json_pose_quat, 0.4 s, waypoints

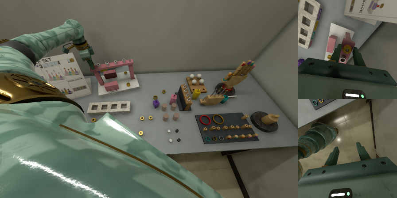R 332 -377 272, -1 0 -100, 51 -86 0, 54. L 350 673 213, -1 0 -100, 53 85 0, 35. Base. Head 35 56. Camera 94 41 664, 46 32 -83, 57 -82 0
{"right": {"position": [0.332, -0.377, 0.272], "rotation": [0.002, -0.964, -0.266, 0.003], "gripper": 0.054}, "left": {"position": [0.350, 0.673, 0.213], "rotation": [0.005, -0.274, -0.962, 0.000], "gripper": 0.035}, "base": [0.000, 0.000, 0.000], "head": [0.611, 0.974]}

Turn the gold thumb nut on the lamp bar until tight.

{"right": {"position": [0.331, -0.378, 0.272]}, "left": {"position": [0.349, 0.673, 0.213], "rotation": [0.006, -0.273, -0.962, 0.000], "gripper": 0.000}, "head": [0.610, 0.974]}
